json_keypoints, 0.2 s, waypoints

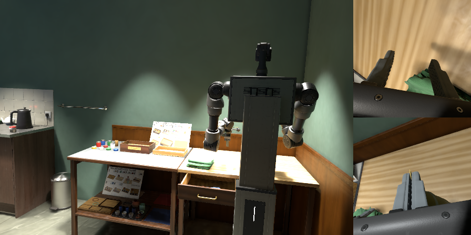R 577 -87 1242, 79 22 -57, 12 -97 -20, 2. L 537 194 997, 55 -2 -84, -84 -1 -55, 56. Base. Camera -1502 104 1423, 96 25 -12, 26 -97 3
{"right": {"points": [482.5, -113.3, 1310.4, 575.8, -76.2, 1243.8, 578.5, -97.9, 1239.3]}, "left": {"points": [471.8, 196.7, 1098.0, 505.6, 193.3, 976.9, 568.9, 194.5, 1018.1]}, "base": [0.0, 0.0, 0.000]}

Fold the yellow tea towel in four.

{"right": {"points": [482.9, -113.1, 1310.8, 576.2, -76.0, 1244.1, 579.0, -98.2, 1239.6]}, "left": {"points": [472.0, 196.3, 1097.9, 505.8, 193.0, 976.8, 569.1, 194.1, 1018.0]}, "base": [0.1, 0.0, -0.001]}
